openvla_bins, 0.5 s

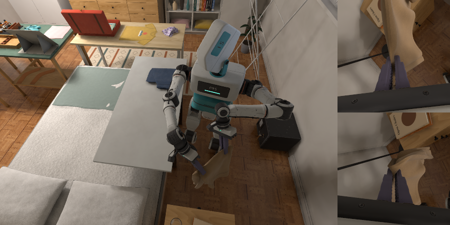R 174 307 957, 57 74 35, -42 -11 90, 7. L 307 213 1018, 18 87 45, -60 -27 76, 7. Base. Camera 2039, -4 -60 -80

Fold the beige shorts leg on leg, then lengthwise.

127 128 128 128 128 128 11 128 128 129 128 128 128 11 128 128 169
